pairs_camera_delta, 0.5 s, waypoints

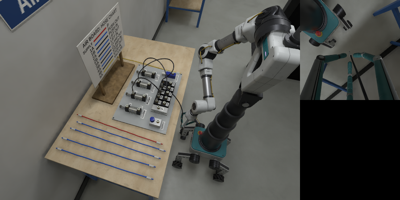R 259 187 1320, -18 50 85, -98 -13 -12, 26, tips 0 -19 200, 17 9 199, -17 9 199. Base. Camera 1841, -1 -56 -83

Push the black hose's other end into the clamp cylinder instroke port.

position x=-10 y=+8 z=+20 grip=-1 thumb thumb_x=+0 thumb_y=+2 thumb_z=+0 index index_x=-1 index_y=+0 index_z=+0 middle middle_x=+1 middle_y=+0 middle_z=+0 | base forward=+0 left=+0 turn_left=+0.0
